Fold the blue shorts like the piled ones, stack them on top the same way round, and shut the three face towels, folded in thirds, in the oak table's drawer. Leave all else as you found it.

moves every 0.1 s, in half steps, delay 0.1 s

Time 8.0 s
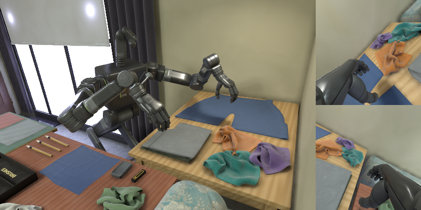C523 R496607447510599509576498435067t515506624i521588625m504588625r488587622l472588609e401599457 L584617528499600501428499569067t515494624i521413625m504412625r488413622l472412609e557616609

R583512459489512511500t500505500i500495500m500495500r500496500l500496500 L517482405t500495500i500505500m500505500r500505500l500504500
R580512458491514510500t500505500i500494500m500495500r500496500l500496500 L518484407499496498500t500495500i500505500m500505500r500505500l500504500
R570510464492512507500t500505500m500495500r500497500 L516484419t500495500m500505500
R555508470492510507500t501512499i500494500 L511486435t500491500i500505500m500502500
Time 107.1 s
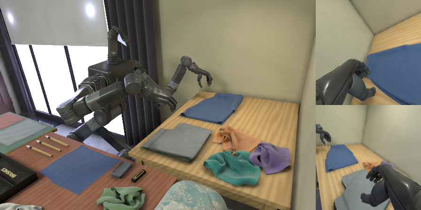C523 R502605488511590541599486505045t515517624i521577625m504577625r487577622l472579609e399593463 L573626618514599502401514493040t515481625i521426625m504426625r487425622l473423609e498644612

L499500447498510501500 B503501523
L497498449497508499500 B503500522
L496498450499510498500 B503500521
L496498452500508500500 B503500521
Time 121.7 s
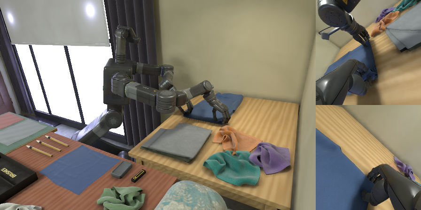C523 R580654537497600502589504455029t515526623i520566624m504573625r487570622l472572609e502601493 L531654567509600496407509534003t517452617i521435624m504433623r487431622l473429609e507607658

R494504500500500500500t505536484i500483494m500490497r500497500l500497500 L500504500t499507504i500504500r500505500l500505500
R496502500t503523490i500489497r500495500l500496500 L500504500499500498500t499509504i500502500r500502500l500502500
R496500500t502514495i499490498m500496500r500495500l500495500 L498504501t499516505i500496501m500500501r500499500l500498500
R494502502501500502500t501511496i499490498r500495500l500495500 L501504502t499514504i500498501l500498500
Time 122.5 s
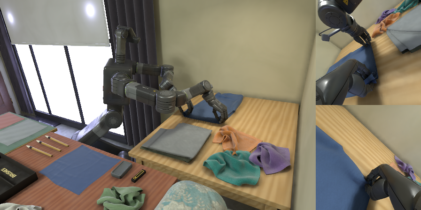C523 R579654538496600503590505456000t516545620i521559624m504561623r487560622l472561609e502601492 L533654567511599496407512535017t515467624i521437625m504435625r487437622l473435609e507607657

Rt501511496i499488497m500497500l500498500 L504506500t504465481i499519492m500510496r500502500
R493504503501500504500t502518491i499484494m500495498 L502504499499500498500t505468482i499519492m500510497r500502500l500502500
R491506504501500504500t503523488i499481493m501493498r500498500l500498500 L502504499
Rt504527485i499478491m501492497 L503504501499500498500t506470482i500519492
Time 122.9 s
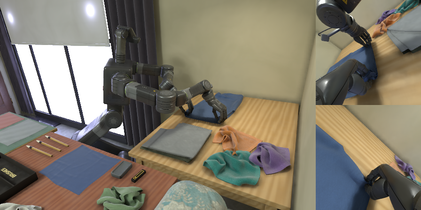C523 R579654538495600503589506456000t516545620i521559625m504559624r487557622l472559609e502600492 L534654566512599495407513535002t515456621i520440624m504439623r487440622l473438609e507607657

R491506504t504528484i499477490m501492497r500498500l500498500 L503504501501500497500t506469481i500521492m501510496r500502500l500502500e501494497
R493506503501500504500t504529482i497476489m500491496r500498500l500498500 L503504501r500503500
R493508503i498475488m500491496r500498500l500498500 L502504499499500498500l500502500
R492508501500500504500t506528482i499474488r500498500l500498500 L500504500t504468480m500511496l500502500
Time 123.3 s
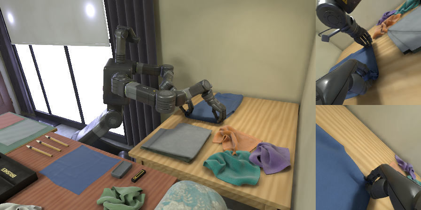C523 R578654539494600504589507456000t514547620i520559625m504557623r487555622l472556609e502600492 L534654566514599495407515535001t517456621i525441624m505439624r487441622l473440609e507607657

Lt504467480r500502500
Rt506528482
hold
Li494520491m500512495l500501500
hold
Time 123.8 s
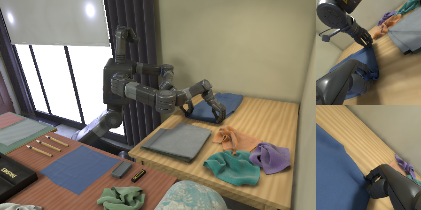C523 R577654539493600504589508455000t516548620i523558625m504556623r487553622l472554609e502600492 L535654566515599494408516535001t517456622i525441625m505439624r487443622l473442609e507607658

Li496521491
Li499522491
Lt505467480
Lr500501499
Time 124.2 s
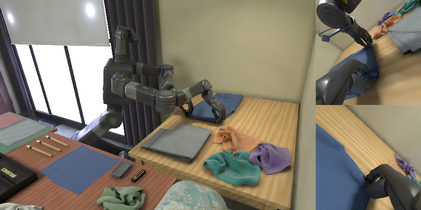C523 R577654539493600504589508455000t516548620i523558625m504556623r487553622l472554609e502600492 L535654566515599494408516535001t516456621i522440625m505440624r487443622l473443609e507607658

Li500523490
hold
R497502503 L500500504r500501500
R497496503500498500500 L500492504
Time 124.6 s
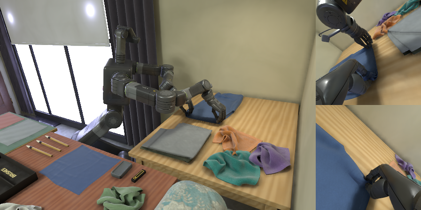C523 R577654539493600504589508455000t516548620i523558625m504556623r487553622l472554609e502600492 L534654566515599494408516535001t512456621i516440624m504440624r487444621l473443609e507607657

R498486505499498498500 L500482506501500504500
R498474507499498496500t505528482 L500472506
R498464507496498495500r500499500 L500466506t508466479
R500462506495498493500m501491496 L500464506501500502500
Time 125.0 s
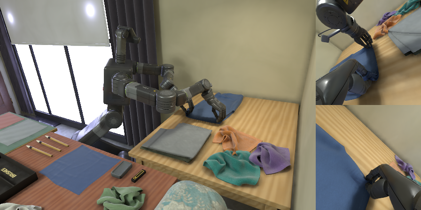C523 R578651540495600503590506456000t516548620i523558626m504556623r487553622l472554609e502599492 L535651567513599495407514535001t513456622i516440625m505440625r487444622l473443609e507605658

R500464506497496493500i496474488 L500466506
R503466507498496494500 L500464504501498502500
R500470506499498496500t505529482l501499500 L500470504501500502500
R500474504499498496500i497474488 L499474503501500502500
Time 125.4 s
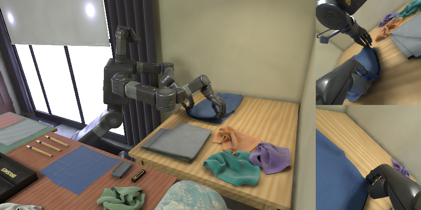C523 R578645540498600501591502458000t515548620i523558626m504556623r487552622l472554609e502597492 L535645568512599495407513535001t513456622i516440625m505440625r487444622l473443609e507602659

R499482503 L500484504
Ri497473487r500499500l500499500
Rt506530481m500491496
hold
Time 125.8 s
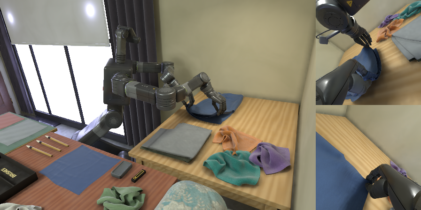C523 R578642541500600501591500459000t515548620i522559626m504556624r487551622l473553609e502596492 L535642568511599495407512535001t513456622i516440625m505440625r487444622l473443609e508600659

L498498501
Ri497472487
Rm502490496
R498502501 L498502501
R496508501500502500500r500499500l500499500 L498508501
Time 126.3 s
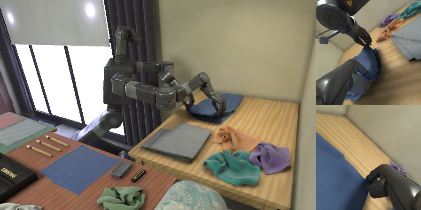C523 R578642541500600501591500459000t515548621i522558626m504555624r487551622l473553609e502596492 L535642568511599495407512535001t513456622i516440625m505440625r487444622l473443609e508600659

R496516500i497472487 L497518499e500504496
R493524498501504502500t506531480 L497526497
R494530496 L497532497
R494532496501504504500i496472487m500490495 L497534497
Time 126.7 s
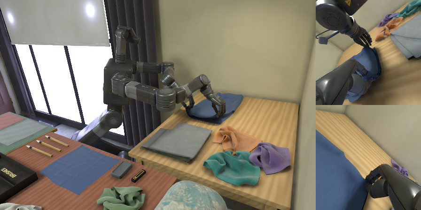C523 R578647540499600501590501457000t515548621i523558627m505555624r487550622l472552609e502598492 L535647567511599495407512535001t513456622i516440625m505440625r487444622l473443609e507602658

R492530497 L497532497
R493524498 L497524497
R496514500501502502500t506532480i496472486r500499500l500499500 L497516499
R497506499 L498508501
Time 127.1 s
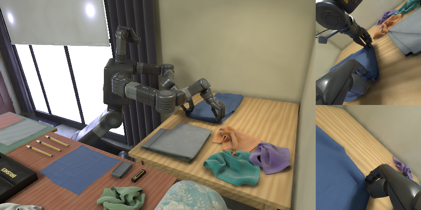C523 R577652539498600502590503456000t515548621i523558627m503555624r487550622l472552609e501600491 L535652566511599495407512535001t513456622i516440625m505440625r487444622l473443609e507605657

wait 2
R497498503
Rt506531480
R499498503t504520488i497481491m501497497r500507501l499506501
R502496499t501491501i499503498m501512500r500515501l498520502
R504496499t501468504i500518499m501523501r499525500l500528500
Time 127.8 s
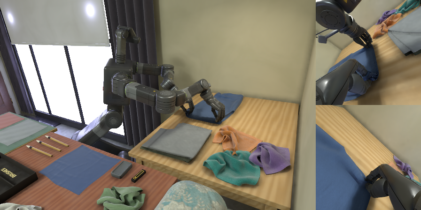C523 R577652539497600502589504455000t514548621i521559627m503555624r487550622l472552609e501600491 L535653566511599495407512535001t513456622i516440625m505440625r487444622l473443609e507606657

R504496499t501463504i501521499m501521501r500525499l501520500
R504496499t500472502i500519500m500514501l501510499
R504496499t500489500i500507500l501506499
R504494499t500498500i500501500
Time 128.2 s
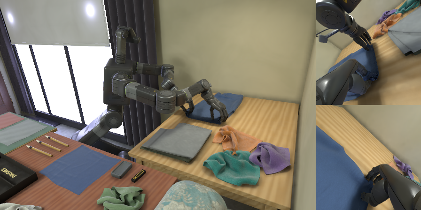C523 R578652539497600502589504455049t515515624i521579626m504579625r487579622l472578610e502600492 L535653566511599495407512535001t513456622i516440625m505440625r487444622l473443609e507606657

R504496499
R504496499
R504496499
R504496499
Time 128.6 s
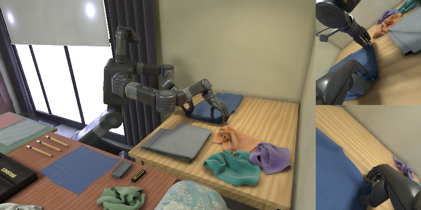C523 R579652538497600502589504455053t515513624i521581626m504580626r487581621l472583609e502600492 L535653566511599495407512535001t513456622i516440625m505440625r487444622l473443609e507606657

R504496499
R504496499
R504496499
R504496499
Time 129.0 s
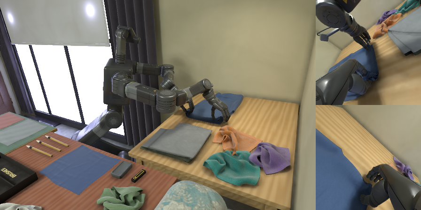C523 R580652538497600502589504455053t515513624i521581626m504580626r487581621l472583609e502600492 L535653566511599495407512535001t513456622i516440625m505440625r487444622l473443609e507606657

R504496499
R504496499
R504496499
R502496499
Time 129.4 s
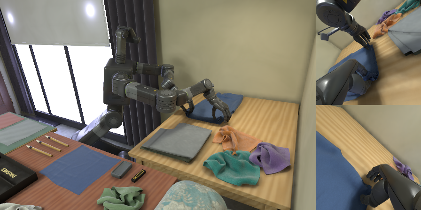C523 R581652537497600502589504455053t515513624i521581626m504580626r487581621l472583609e502600492 L535653566511599495407512535001t513456622i516440625m505440625r487444622l473443609e507606657

hold
hold
R497502503
R495506504501500502500
R493510505501500504500
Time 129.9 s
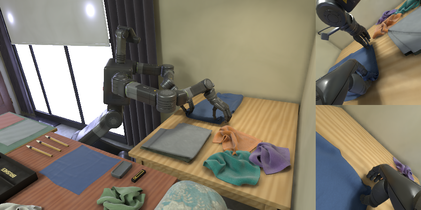C523 R582652537497600502589504455053t515513624i521581626m504580626r487581621l472583609e502600493 L535653566511599495407512535001t513456622i516440625m505440625r487444622l473443609e507606657

R493508505501500504500
R494508507501500504500
R494508507501500504500
hold
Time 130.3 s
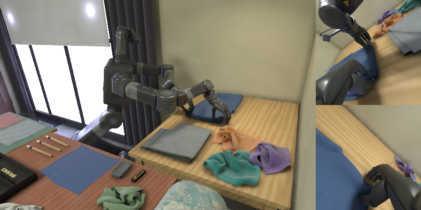C523 R581654538494600503589506455053t515513624i521581626m504581625r487581621l472583609e503601493 L535653566511599495407512535001t513456622i516440625m505440625r487444622l473443609e507606657

hold
Rm500499500
Ri500499500
hold
Rt500502500r500496500l500496500
R493506505t501509500i500496500m500498500r500495500l500495500
R491506505t501520497i500490499m500495499
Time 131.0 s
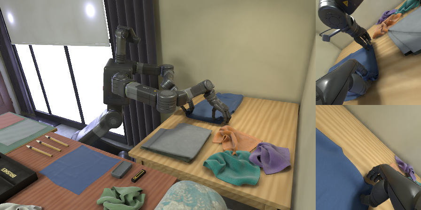C523 R581654538494600503589506455053t515513624i520581625m504581625r487580621l472582609e503601493 L535653566511599495407512535001t513456622i516440625m505440625r487444622l473443609e507606657

R491506504501500504500t503533491i500481497m500490498r500497500l500498500
R491506504t503531490i500480496m500489498r500495500l500496500
R492504501501500504500t499487503i501502501m500498501r500499500l500499500
R493502503t498479506i501506502m500500502r500498500l500498500
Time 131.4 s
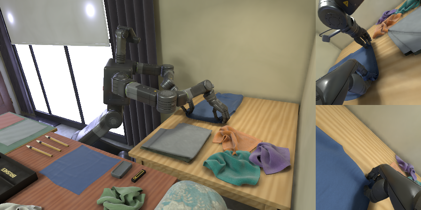C523 R580654539493600504589508455009t517544618i520565623m504570623r487573622l472576609e503601493 L535653566511599495407512535001t513456622i516440625m505440625r487444622l473443609e507606657

R493502503500500504500t498489505i500504502m500502502r500494500l500494500
R493504503500500504500t500505499i500499500
R493506503t501512497i500496499m500499499
R493506503501500504500t502516495i500491498m500496499r500498500l500497500
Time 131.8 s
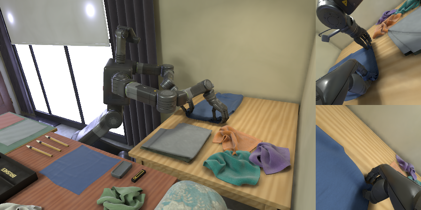C523 R579654539492600504589509455026t515530624i521569625m504572625r487569622l472571609e503601493 L535653566511599495407512535001t513456622i516440625m505440625r487444622l473443609e507606657

R491504504502500506500t502517494i500490498m500495499
Rt503523490i499486496m500493498r500499500
R493502503501500504500t503521490i499487496m500492499r500498500l500498500
R493502503501500504500t503520490i499485495m501492499r500497500l500498500
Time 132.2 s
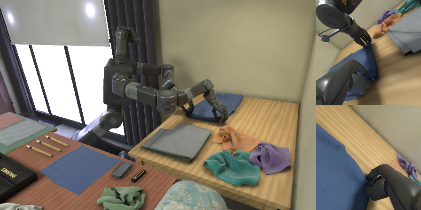C523 R578654539490599505589512456001t516548618i521562623m504566623r487566621l472568610e503601493 L535653566511599495407512535001t513456622i516440625m505440625r487444622l473443609e507606657

R492502501t503518491r500496500l500497500
R490504502501500504500t503520489i500482494m501493498r500496500l500496500
R491504504501500504500t503518490m500493498r500497500
R491504504502500506500t503522486i499479492m500491497r500497500l501497500
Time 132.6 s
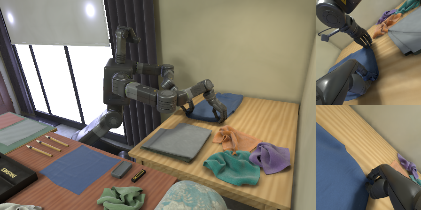C523 R577654540489599507589513456000t517549619i521563624m505563624r487562622l472564610e502601493 L535653566511599495407512535001t513456622i516440625m505440625r487444622l473443609e507606657

R491504505500500506500
R491504504500498506500t503524486i498478492m500492497l500498500
R491506504500498506500t503524485i499477491r500499500
R491506504502500506500
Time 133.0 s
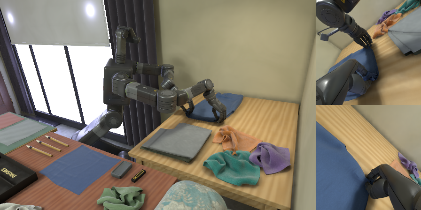C523 R577654540486599507588516456000t517550619i521563625m504560624r487559622l472561610e503600493 L535653566511599495407512535001t513456622i516440625m505440625r487444622l473443609e507606657

R491506504502500506500t503524485i498475491m501492497r500498500l500498500
R491506505
Rt504524484
Rt505525484i501475490r500498500l500499500
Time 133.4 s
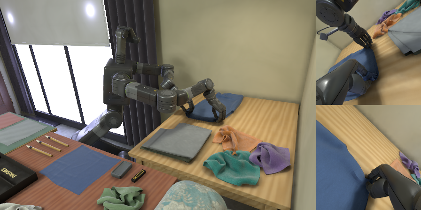C523 R576653541485598509588518456000t515551619i518563625m504557623r487558622l472559610e503600493 L535653566511599495407512535001t513456622i516440625m505440625r487444622l473443609e507606657

Rm501494498
hold
Rt503525484m500493497l500499500
Rr500499500
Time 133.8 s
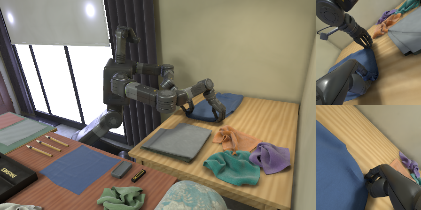C523 R576654540484598509588518456000t518553618i527560625m504556623r487556622l472559610e503600493 L535653566511599495407512535001t513456622i516440625m505440625r487444622l473443609e507606657

Rl501498500
Ri492477490
hold
R496506501 L499496503
